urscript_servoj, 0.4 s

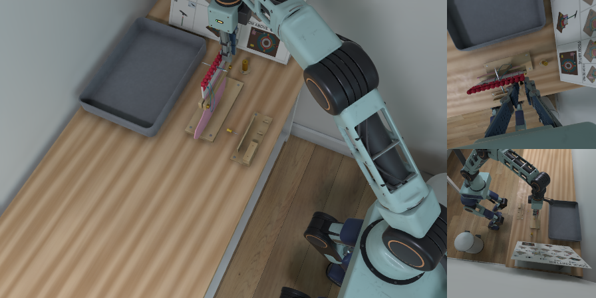R joints 16 42 -22 58 14 83 144, 573 -280 986, 0 0 -100, 2 -100 0, 16. Torso joints 254. Base. Camera 262 346 1825, 22 -39 -89, -90 -44 -3
servoj([0.2876, 0.7285, -0.3773, 1.0071, 0.2510, 1.4428, 2.5166])
rq_move(226)
set_torso([0.254])
set_base([0.000, 0.000, 0.0000])

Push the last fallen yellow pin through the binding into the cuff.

servoj([0.2841, 0.6945, -0.3828, 1.0476, 0.2448, 1.4368, 2.5067])
set_base([0.000, 0.000, -0.0003])
